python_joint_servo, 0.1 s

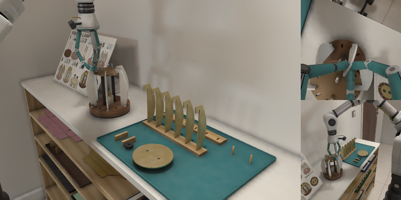R joints 136 -6 -130 84 -35 64 152, 456 162 196, 0 -2 -100, 5 100 -2, 1, tips 0 -10 199, 5 2 199, -5 2 199. Torso joints 340. Base. Camera 59 -779 478, 54 75 -39, 81 -58 -1
arm.servo_j([2.375, -0.103, -2.277, 1.468, -0.613, 1.120, 2.650])
arm.gripper.move(0.001)
arm.move_thumb(0.000, -0.010, 0.199)
arm.move_index(0.005, 0.002, 0.199)
arm.move_middle(-0.005, 0.002, 0.199)
torso.move(0.340)
base.move(0.000, 0.000, 0.000)

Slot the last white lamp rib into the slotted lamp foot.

arm.servo_j([2.373, -0.104, -2.280, 1.470, -0.616, 1.114, 2.652])
arm.gripper.move(0.002)
arm.move_thumb(0.000, 0.004, 0.194)
arm.move_index(-0.003, -0.009, 0.194)
arm.move_middle(0.003, -0.009, 0.194)
